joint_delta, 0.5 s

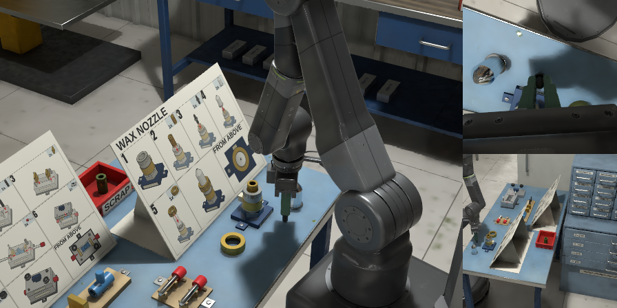R joints 9 39 123 0 18 -42, 340 -110 60, 0 0 -100, -54 84 0, 11. Torso joints 494. Base. Camera -357 892 1083, 53 -62 -58, -76 -65 -1

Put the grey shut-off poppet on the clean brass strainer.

R471380404500716529489 B500500500
